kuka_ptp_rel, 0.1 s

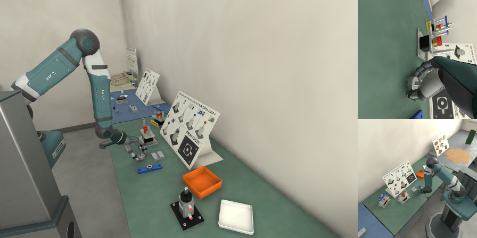R joints 66 47 139 -52 -44, 222 -387 21, -27 -43 -87, 85 -53 0, 46, tips 15 16 125, 23 77 126, 6 77 126. Torso joints 715. Base. Camera -609 -437 587, 89 -17 -41, -20 -98 -3

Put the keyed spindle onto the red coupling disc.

PTP_REL {A1 0.40, A2 -0.77, A3 -0.56, A4 2.68, A5 3.36}
GRIP(45.5)
